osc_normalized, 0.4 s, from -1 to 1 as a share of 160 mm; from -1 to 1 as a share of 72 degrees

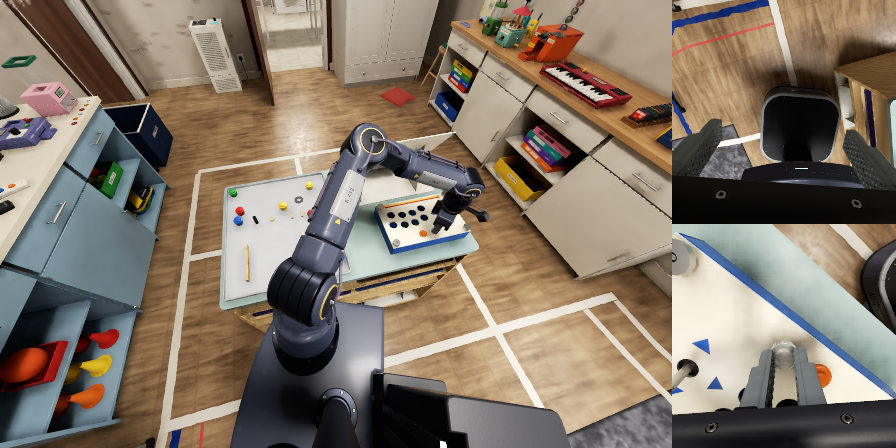R -325 -540 80, 0 0 -100, 44 90 0, 17. L 424 131 377, 0 0 -100, 0 -100 0, 110. Base. Head -83 57. Camera -21 -72 755, 7 -55 -83, -99 -12 0

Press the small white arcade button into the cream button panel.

[0.004, 0.005, -0.087, 0.000, 0.000, 0.000, 1.00, 0.004, 0.005, -0.002, 0.000, 0.000, 0.000, -1.00, 0.000, 0.000, 0.000, 0.000, 0.000]
